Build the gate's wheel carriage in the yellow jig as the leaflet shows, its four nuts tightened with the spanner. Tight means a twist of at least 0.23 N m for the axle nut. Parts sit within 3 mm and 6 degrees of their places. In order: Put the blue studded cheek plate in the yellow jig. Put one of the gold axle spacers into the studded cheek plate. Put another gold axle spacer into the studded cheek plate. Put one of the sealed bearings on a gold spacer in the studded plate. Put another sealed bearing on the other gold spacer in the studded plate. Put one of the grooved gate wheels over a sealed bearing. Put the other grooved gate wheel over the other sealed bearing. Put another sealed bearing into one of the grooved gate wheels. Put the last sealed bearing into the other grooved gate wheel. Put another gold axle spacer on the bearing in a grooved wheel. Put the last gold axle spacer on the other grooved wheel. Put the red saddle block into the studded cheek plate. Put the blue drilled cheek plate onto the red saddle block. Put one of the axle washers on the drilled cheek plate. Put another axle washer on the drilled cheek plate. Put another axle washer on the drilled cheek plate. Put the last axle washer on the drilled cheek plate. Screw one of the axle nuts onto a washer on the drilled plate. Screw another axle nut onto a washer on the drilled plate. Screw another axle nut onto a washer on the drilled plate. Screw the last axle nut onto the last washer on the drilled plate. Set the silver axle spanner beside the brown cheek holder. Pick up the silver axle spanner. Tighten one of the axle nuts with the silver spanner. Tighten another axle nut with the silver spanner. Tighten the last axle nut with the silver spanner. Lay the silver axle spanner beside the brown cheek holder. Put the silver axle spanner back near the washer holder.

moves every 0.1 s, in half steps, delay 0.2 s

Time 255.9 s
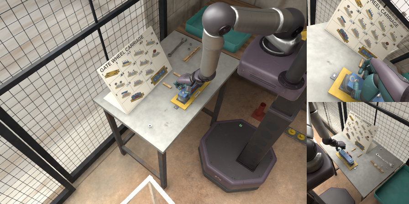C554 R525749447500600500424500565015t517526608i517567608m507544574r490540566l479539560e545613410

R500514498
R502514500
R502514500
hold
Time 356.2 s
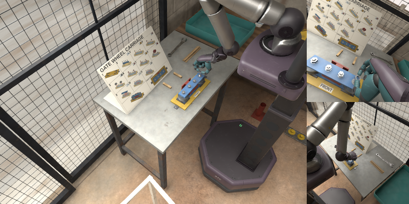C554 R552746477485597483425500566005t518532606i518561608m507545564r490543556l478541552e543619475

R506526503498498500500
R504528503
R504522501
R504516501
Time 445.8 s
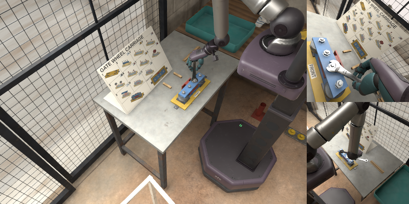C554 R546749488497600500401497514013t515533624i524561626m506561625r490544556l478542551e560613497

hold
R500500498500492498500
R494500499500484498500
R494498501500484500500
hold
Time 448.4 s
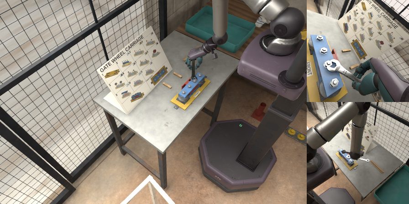C554 R544750491497600500401497510013t516533625i523560626m506560625r490544556l478542551e562612498

hold
Rt501517494i499489496
hold
hold
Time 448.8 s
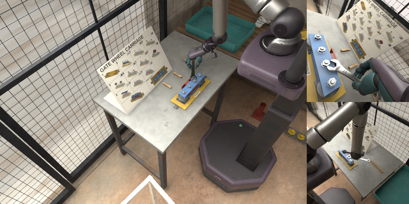C554 R544750493497600500401497510013t516533625i523560626m506560625r490544556l478542551e562612499

R500474498
R497454495500494500500
R482450485500482500500
R470462477500468500500
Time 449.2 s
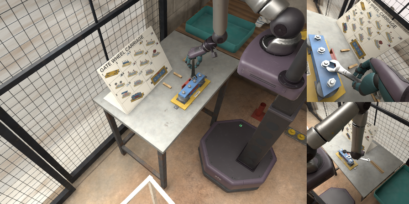C554 R544748493497600500401497510013t515532624i524560626m506560625r490544556l478542551e563611499

R458480471500458498500
R455492468500454498500
R453498468500454500500
R453500468500454500500
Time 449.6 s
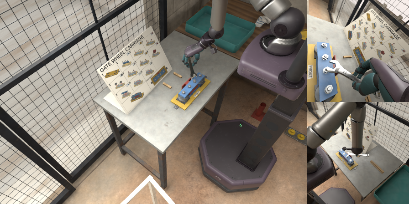C554 R539742489498600500400498491013t515532624i524560625m506560625r490544556l478542551e565604495

R453502468500454500500
R453502468500452500500
R453502466500452500500e477510482
R453500468500454500500e470510473
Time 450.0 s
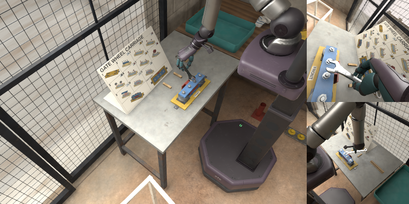C554 R530742483499600499407498464013t515532624i524560625m506560625r490544556l478542551e563604494

R453500466500454500500
R453500466500454500500
R455502466500452500500
R457506468500454500500t503518495
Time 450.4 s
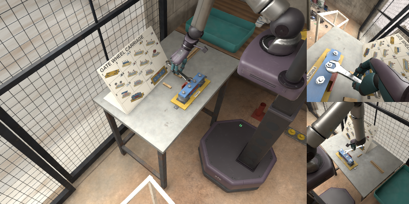C554 R522743478499600499418499442013t515532624i524560625m506560625r490544556l478542551e559605490

R464518474500462500500
R473528479500472500500
R486530487500482500500
R495526495
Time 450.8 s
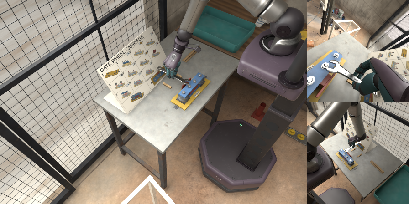C554 R514745472500600499439499421013t515532625i524560625m506560625r490544556l478542551e552609483

R500516498
hold
R502500500
hold
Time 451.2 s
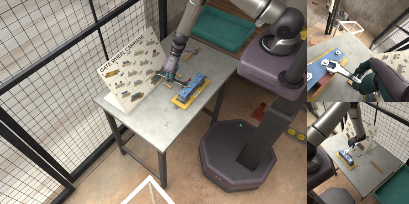C554 R512749471500600499443499418013t515532625i524560625m506560625r490544556l478542551e548614482

hold
hold
hold
R504496501
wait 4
R504498503500504502500
R505498505502508502500
R504498503502508502500
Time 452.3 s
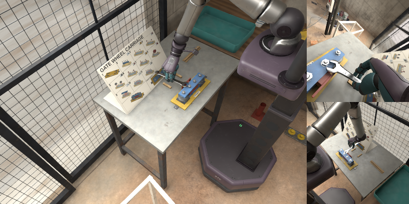C554 R512750471500600499443499418013t515532625i524560625m506560625r490544556l478542551e549615482

R502496498
R501496496500504500500
R502498498500502500500
R502498498
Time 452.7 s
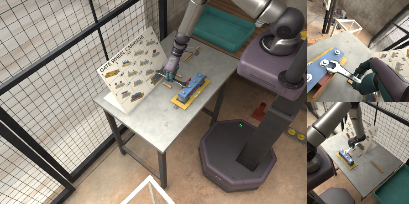C554 R513749471499600500440499420013t515532625i524560625m506560625r490544556l478542551e549614483

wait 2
R504498499
R509498497
R513498496t503519494i498490497
R515498494
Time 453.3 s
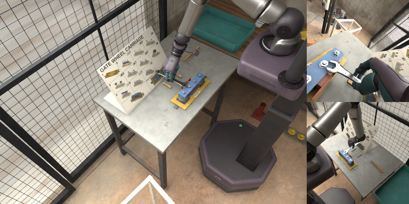C554 R512749471499600500439499421013t515532625i524560625m506560625r490544556l478542551e549614483

R515498494
R502498500
hold
R495498503
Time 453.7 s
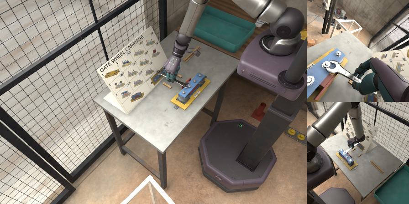C554 R514750470499600500439499420013t515532625i523560626m506561625r490544556l478542551e550613484

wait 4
R502498498
R502496500500502500500
R504496499
R507496497
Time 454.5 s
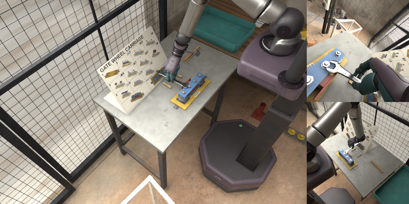C554 R513750471499600500439499420013t515532625i523560626m506560625r490544556l478542551e550614483

R511498496500502502500
R513498494
R517498495
R502498500
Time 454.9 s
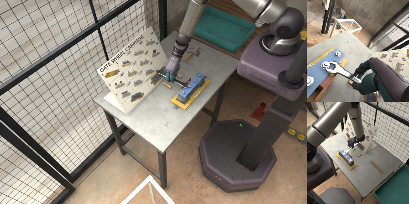C554 R514749470499600500439499421013t514533625i523560626m506561625r490544556l478542551e550613484

hold
Rt506518493m500492496
hold
hold
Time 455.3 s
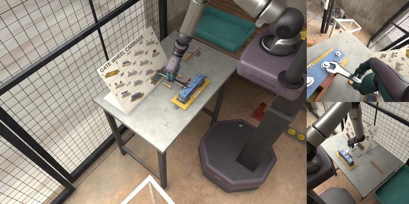C554 R514749471498600500438498421013t514533625i523560626m506561625r490544556l478542551e550613484

hold
R500498500
R498498500
hold
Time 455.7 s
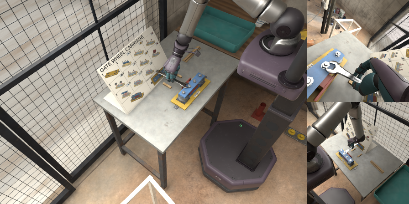C554 R514749471498600500438499421013t515533624i523560626m506561625r490544556l478542551e550613484

hold
hold
R503496505500504500500
R505496505500508500500
R507496505500510500500
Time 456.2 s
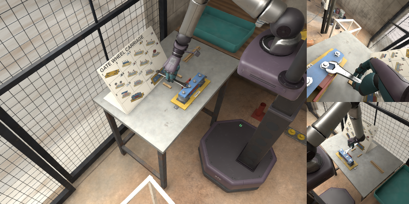C554 R513749471498600500438499421013t515532624i523560626m506561625r490544556l478542551e550614484

R506496503500510500500
hold
R504496501
hold
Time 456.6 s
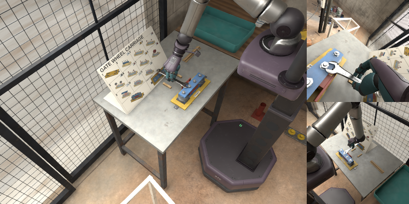C554 R514749471498600500435499424013t515532624i523560626m506561625r490544556l478542551e551613485

hold
R502498500498500498500
R500500500497500495500
R500500500497500495500
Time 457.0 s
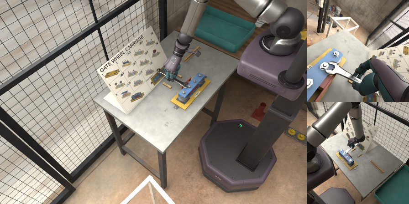C554 R514749472499600500434499425013t515532624i523560626m506561625r490544556l478542551e551613485

R500500500497500495500
R500500500497500495500
hold
hold
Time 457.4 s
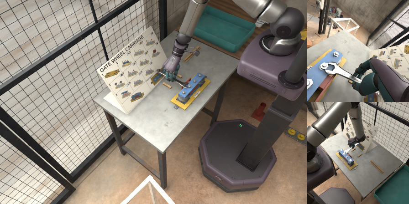C554 R514749471501600498434499425013t515532624i523560626m506561625r490544556l478542551e550613484

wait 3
R504496501
hold
hold
R506498501
R506498499
R506498499
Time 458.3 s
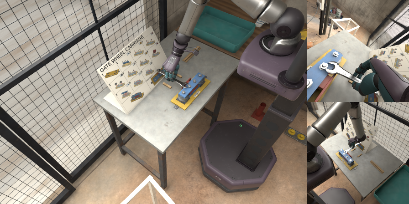C554 R513749472503600497434499425013t515532624i523560626m506560624r490544556l478542551e549614483

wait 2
R502498500
R498498502
hold
Rt503518494m500493497
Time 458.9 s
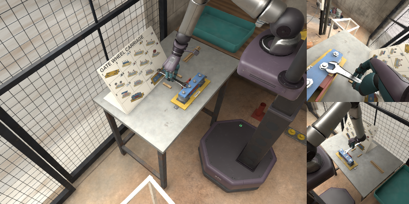C554 R514749472503600497434499425013t515532624i523560626m506560624r490544556l478542551e550614483

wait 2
R502496502
R501496504
R501498504500498500500
R502500502500496500500
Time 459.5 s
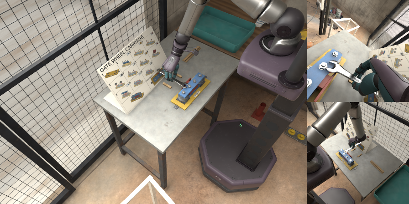C554 R513749472503600497434499425013t516532624i523560626m507560624r490544556l478542551e549614483

R502500500500494500500
R502498500500494500500
R504498499498494500500
R508498499
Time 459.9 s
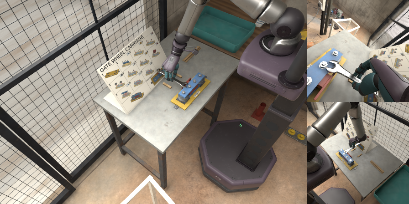C554 R513749472503600497435500424013t516532624i523560626m507560624r490544556l478542551e549614483

hold
hold
hold
hold
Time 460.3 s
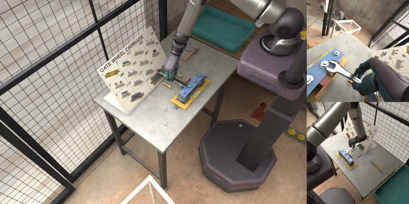C554 R513749472503600496437499422013t516532624i523560626m507560624r490544556l478542551e549615482

R502498498
R505498497
R505498495
hold
R503498496
R503498496t502518494m499494498
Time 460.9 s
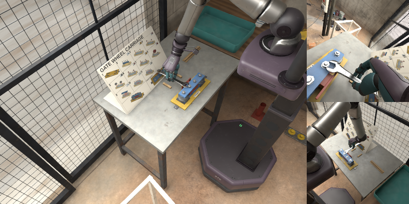C554 R514750472503600496437499422013t516532624i523560626m507560624r490544556l478542551e549615482

R505498495
R509496495
R511496496
R513496496500498500500
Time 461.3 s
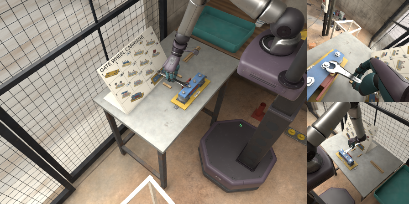C554 R514750471503600496437499422013t515533624i523560626m506561625r490544556l478542551e549615482

R513498494500496500500
R514498492
R515498493500496500500
R515498493
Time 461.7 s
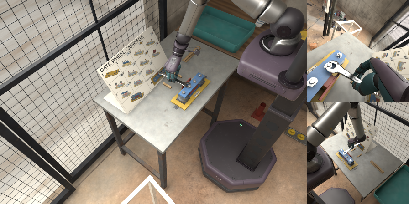C554 R516749470503600496438499421013t515533624i523560626m506561625r490544556l478542551e549614482

R513498496
R511498498
R511498498
hold
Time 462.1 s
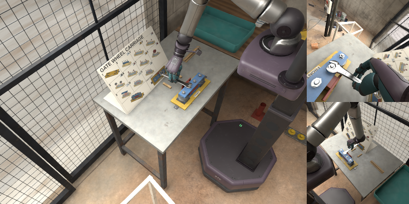C554 R518749469503600497439499420013t515533624i523560626m506561625r490544556l478542551e549613482

hold
R502498498
hold
hold
hold
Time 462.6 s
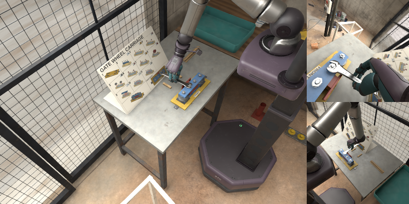C554 R518749470503600497439499421013t515533624i523560626m506561625r490544556l478542551e549613483

hold
hold
R511500508500516500500
R518500515500528500500
R518498515500526500500
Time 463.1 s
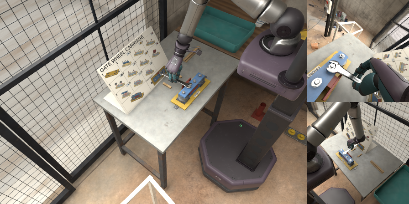C554 R518749469503600496439499421013t515533624i523560626m506561625r490544556l478542551e549613482

R514498511500516500500
R509498506t505516495i499488496m500491497
hold
hold
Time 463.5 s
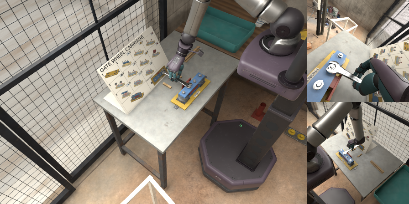C554 R519749471503600496429499429013t514534624i523561626m506562625r490544556l478542551e552613486

hold
R515498509500512500500
R520498514500522498500
R520498514500522498500
hold
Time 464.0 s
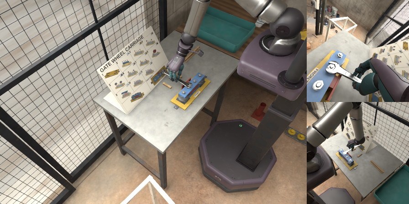C554 R519749471503600496429499430013t515533624i525561626m507562626r490544556l478542551e552612487

hold
hold
hold
R503498496502490500500
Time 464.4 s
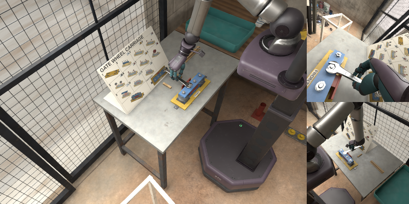C554 R521749473503600495422499438013t515534624i525561626m507562626r490544556l478542551e554612489

R497498493502482500500
R497500493500482500500
hold
hold
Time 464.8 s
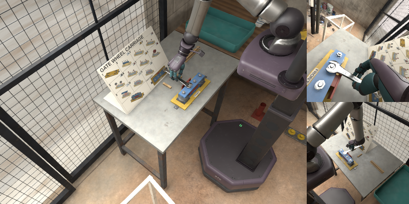C554 R520749473502600496426499433013t516533624i525560626m507561626r490544556l478542551e553612488

hold
hold
R502498498
R498498500
R496496501
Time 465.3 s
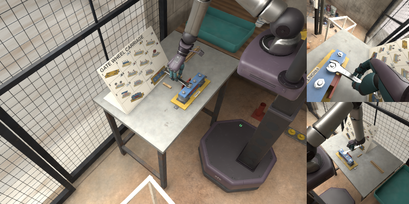C554 R520750472503600496428499431013t516533624i525560626m507560625r490544556l478542551e553612487

R493496505
R491496507
R491498507
R491498507
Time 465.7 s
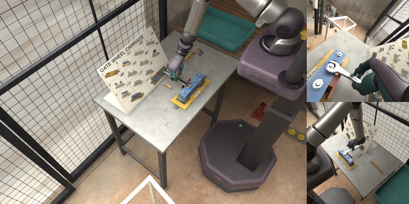C554 R519749473503600496428499431013t516532625i525560626m507560625r490544556l478542551e552613486

R493498507
R493498507
R493498507
R495498505
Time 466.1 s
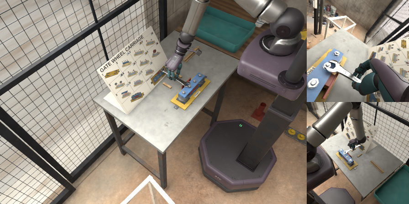C554 R517749474503600496428499431013t516532625i525560626m507560625r490544556l478542551e551613486

hold
hold
R502498500
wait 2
R502486500
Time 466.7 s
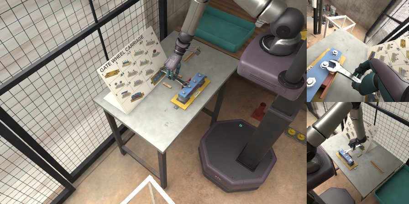C554 R515749475503600496428499431013t517532625i525560626m507560625r490544556l478542551e551613485

R502474500500496500500
R504470503500482502500
R503476505500462502500
R505492509499442504500
R504506511499430504500
